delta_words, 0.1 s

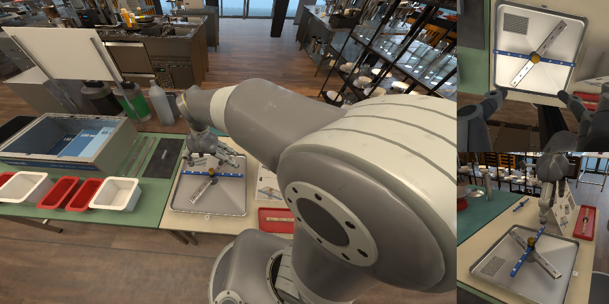R -93 524 371, 0 100 1, 100 0 5, 99, tips 0 -63 176, 30 125 157, 0 60 178, -30 124 157. Base. Camera 789, 0 78 63, 100 0 0

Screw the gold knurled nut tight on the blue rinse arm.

R up 4 near 2 ccw 2 open 1t500499500i500500501m500500500r500500500 B500500500
